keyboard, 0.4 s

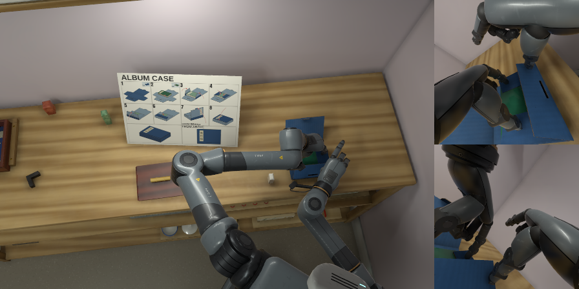R 421 1327 493, 46 64 62, 37 -77 52, 72, tips 17 -14 122, 29 105 124, 6 43 75, -13 40 67. L 344 1387 529, 0 100 0, -93 0 -36, 55, tips 17 1 124, 28 -96 125, 6 -44 75, -13 -40 66. Base. Camera 2209, 0 93 38, 100 0 0

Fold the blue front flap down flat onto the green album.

R> f9 w6 i1 e3 l1 x1 L> x3 thumb 0 1 -1
